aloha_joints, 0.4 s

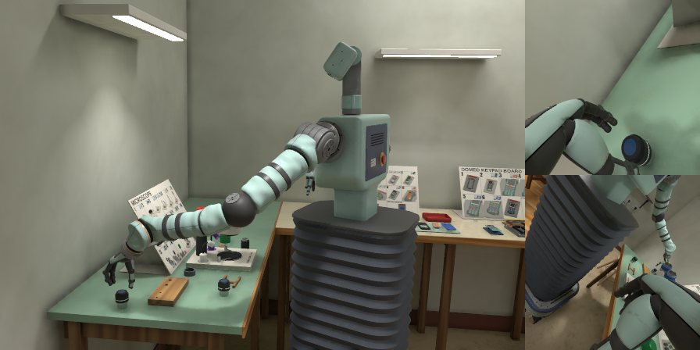R joints 3 74 -8 109 138 -98 -52, 304 -356 221, 0 0 -100, -17 99 0, 59, tips 12 -10 103, 12 88 104, 5 37 62. L joints 19 54 -15 58 73 -45 8, 492 557 78, 0 0 -100, -99 -17 0, 54, tips 13 -6 105, 20 -73 105, 5 -73 105. Torso joints 335. Base. Camera -496 1409 631, 50 -85 -17, -86 -51 2
[0.337, 0.939, -0.262, 1.018, 1.271, -0.794, 0.142, 0.67, 0.013, -0.006, 0.105, 0.020, -0.073, 0.105, 0.005, -0.073, 0.105, 0.045, 1.291, -0.139, 1.910, 2.414, -1.705, -0.904, 0.74, 0.012, -0.010, 0.103, 0.012, 0.088, 0.104, 0.005, 0.037, 0.062, 0.335, 0.000, 0.000, 0.000]

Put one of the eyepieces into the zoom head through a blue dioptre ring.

[0.379, 0.865, -0.276, 0.867, 1.287, -0.713, -0.007, 0.68, 0.013, -0.006, 0.105, 0.020, -0.073, 0.105, 0.005, -0.073, 0.105, 0.045, 1.291, -0.138, 1.910, 2.414, -1.705, -0.904, 0.74, 0.012, -0.010, 0.103, 0.012, 0.088, 0.104, 0.005, 0.038, 0.063, 0.335, 0.000, 0.000, 0.000]
